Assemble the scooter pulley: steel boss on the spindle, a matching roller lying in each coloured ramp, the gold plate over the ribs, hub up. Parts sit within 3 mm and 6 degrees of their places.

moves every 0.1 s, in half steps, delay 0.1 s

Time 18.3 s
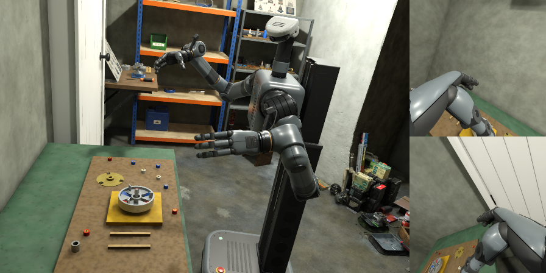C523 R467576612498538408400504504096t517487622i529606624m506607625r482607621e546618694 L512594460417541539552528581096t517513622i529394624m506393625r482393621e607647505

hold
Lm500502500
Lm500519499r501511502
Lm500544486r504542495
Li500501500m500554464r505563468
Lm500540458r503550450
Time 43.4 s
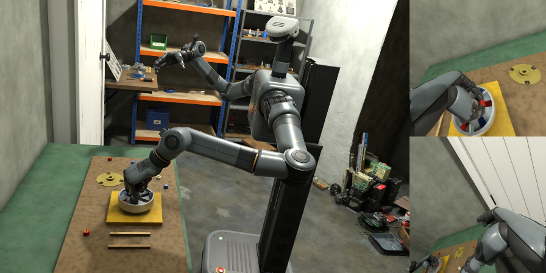C523 R467576612498538408400504504096t517487622i529606624m506607625r482607621e546618694 L462645466498596528590490542001t517468623i524443625m506457570r487460562e576605456

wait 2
Lt501498500i500502500
Lt500501500i500501500
Li500499500
Lt500502500i500498500
Lt500502500i500497500
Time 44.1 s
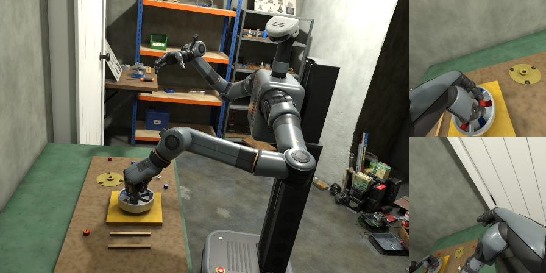C523 R467576612498538408400504504096t517487622i529606624m506607625r482607621e546618694 L462645466498596528590490542003t517469623i524442625m506457570r487460562e576605456

hold
Li500497500m500500502r500500502
Li500497500m500500504r500500504
L500496500r500500504e501492498
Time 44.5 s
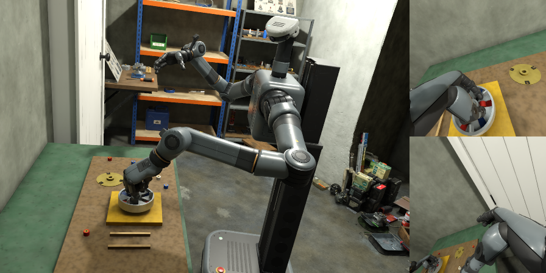C523 R467576612498538408400504504096t517487622i529606623m506607625r482607621e546618694 L462645466498596528590490542006t516471623i525439625m506457570r487460562e576605456

L500488500m500500503
L500472500t500505500i500495500
L497456497498500499500i500495500r500500501
L484454482486500498500
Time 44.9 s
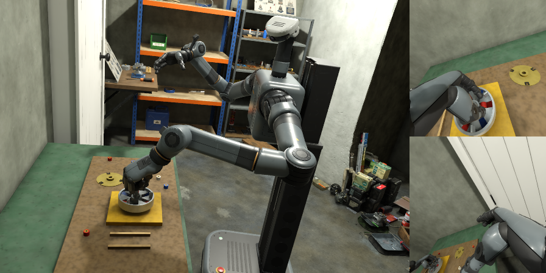C523 R467576612498538408400504504096t517487622i529606624m506607625r482607621e546618694 L462642466498596528590490542009t516472623i525436625m506457575r487460566e576603455

L466464457465498496500i500498500
L452484440455496493500
L445506430452496494500
L445524426452496494500
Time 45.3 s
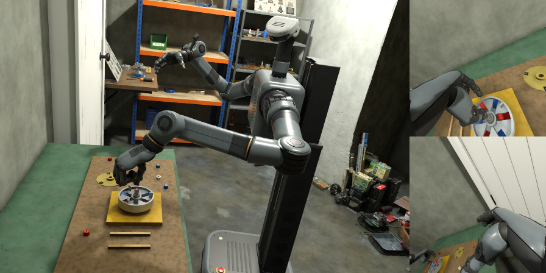C523 R468576612498538408400504504096t517487622i529606624m506607625r482607621e546618694 L456635458501600507589496545015t516475623i525432625m506457575r487460567e568594454

L449536427454496495500
L449544432457496494500
L449550436457496494500
L454548445461498494500
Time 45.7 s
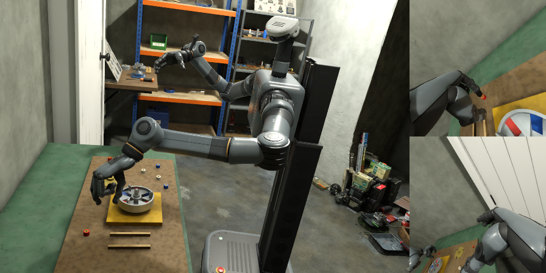C523 R467576612498538408400504504096t517487622i529606624m506607625r482607621e546618694 L445641440506596474588507548015t516476623i525431625m506457575r487460567e554596456

L466542459467498495500
L476532474477498497500
L488522488
L495512496
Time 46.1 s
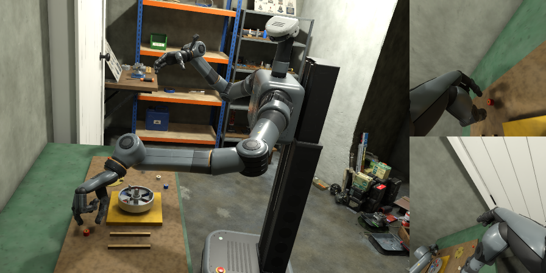C523 R467576612498538408400504504096t517487622i529606624m506607625r482607621e546618694 L437649429511587452587515547015t516476623i525431625m506457575r487460567e544604461

L498506499
hold
L500502500
hold
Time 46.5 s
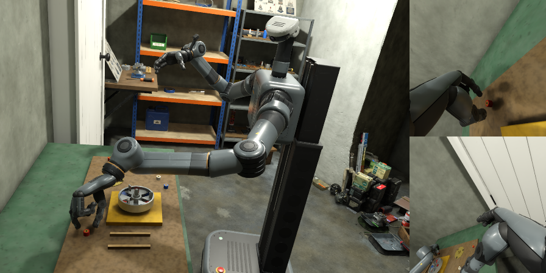C523 R467576612498538408400504504096t517487622i529606624m506607625r482607621e546618694 L436651429511587451587515547015t516476623i525431625m506457575r487460567e543605462

hold
hold
L500504500
L500510500
L500516500
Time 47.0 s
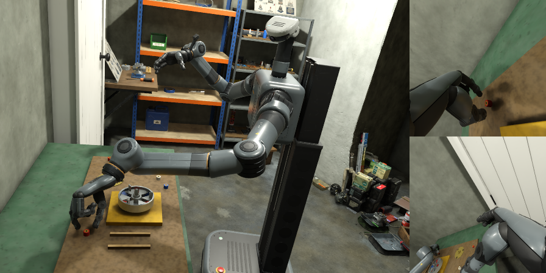C523 R467576612498538408400504504096t517487622i529606624m506607625r482607621e546618694 L436652429511587451587515547015t516476623i525431625m506457575r487460567e543605462

L500518500t501498500i500503500
L500516500t500495500i499506500
L502512501
L502508501i499506500
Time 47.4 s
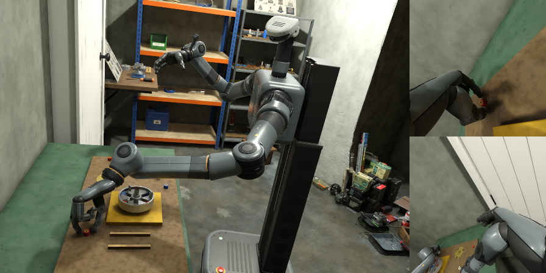C523 R467576612498538408400504504096t517487622i529606624m506607625r482607621e546618694 L436655429511587451587515547010t517473623i525435625m506457575r487460567e543607463

L500506500t500497501i499506500
Lt500497501i499506500
Lt501496500i500506500
Lt501497499i500503499
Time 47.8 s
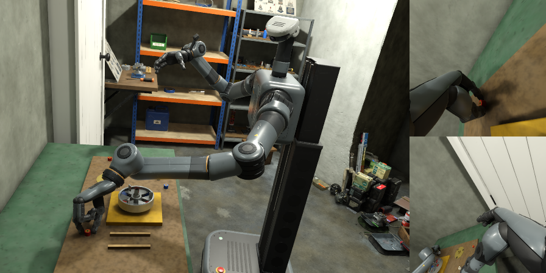C523 R468576612498538408400504504096t517487622i529606624m506607625r482607621e546618694 L436656429511587451587515547004t516470624i525441626m506457575r487460567e543608463

Lt502494498i500506497m500500498r500500498
L501502498m500500497r500500497
L501494498504500502500t502493498i500507498m500500497r500500497
L501484498510498502500m500500497r500500497
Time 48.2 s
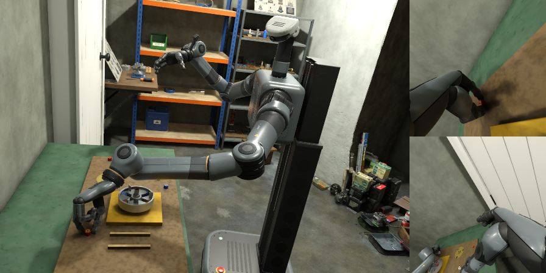C523 R467576612498538408400504504096t517487622i529606624m506607625r482607621e546618694 L436656429511587452587515547003t516469624i524442625m506457572r487460564e543608463

L501480494529494508500t501495499i499506499m500500497r500500497
L502484490551488513500r500499498
L503490488561486516500
L503494488560486517500t501494499
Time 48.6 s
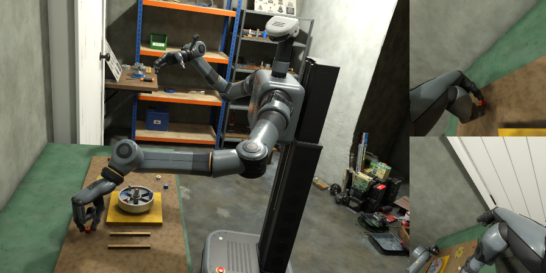C523 R467576612498538408400504504096t517487622i529606624m506607625r482607621e546618694 L436653428507597478583507555003t516469624i524443626m506457569r487459561e544605461

L505500489558486521500
L507504490560486522500
L507508490559486524500
L506512492557486525500e507512499
